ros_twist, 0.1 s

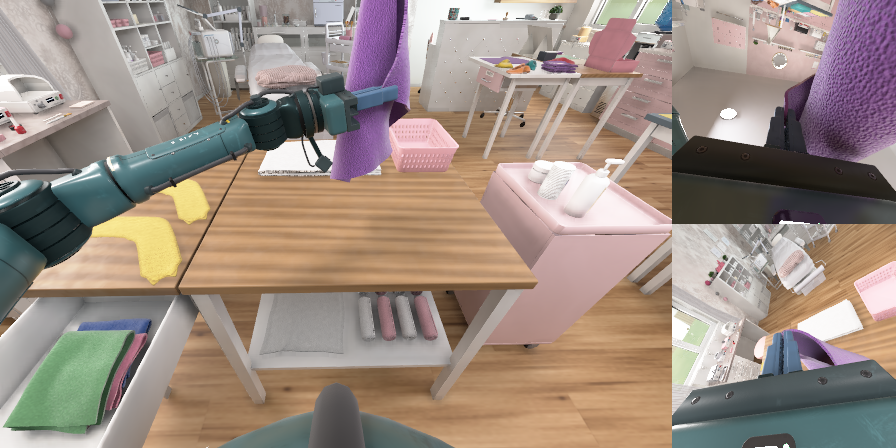R 618 -70 1383, 88 34 -34, 15 -87 -46, 3. L 590 -85 1163, 30 -94 15, 95 30 -2, 3. Base. Head 0 40. Camera 114 0 1281, 77 0 -64, 0 -100 0

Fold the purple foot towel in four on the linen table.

right_twist: {linear: {x: -0.005, y: -0.005, z: -0.008}, angular: {x: 0.04, y: -0.17, z: -0.01}}
right_gripper: {position: 0.000}
left_twist: {linear: {x: -0.009, y: 0.015, z: 0.000}, angular: {x: 0.04, y: 0.00, z: 0.00}}
left_gripper: {position: 0.000}
cmd_vel: {linear: {x: 0.000, y: 0.000}, angular: {z: 0.00}}
head: {pan: 0.00, tilt: 0.00}
